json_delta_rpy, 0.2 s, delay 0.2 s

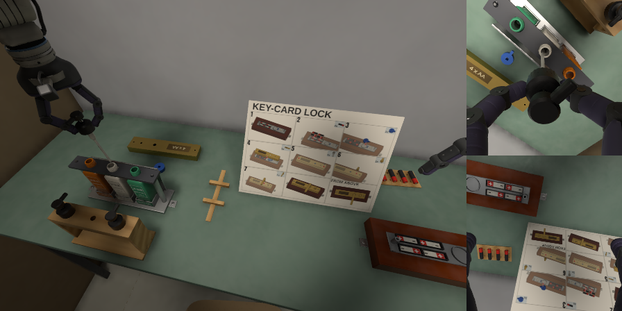R 310 -357 374, 0 0 -100, 0 100 0, 126, tips 0 -74 146, 0 74 147. L 449 360 311, 0 -1 -100, -59 81 -1, 26, tips 0 21 146, 0 -22 146. Base. Head 3 49. Camera 94 4 633, 66 3 -75, 5 -100 0

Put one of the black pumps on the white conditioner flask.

{"right": {"position": {"x": 0.4, "y": -0.2, "z": -0.2}}, "left": {"position": {"x": 0.4, "y": -0.8, "z": -30.9}, "rotation": {"roll": -0.3, "pitch": 0.3, "yaw": -0.5}, "grip": 0.09}}
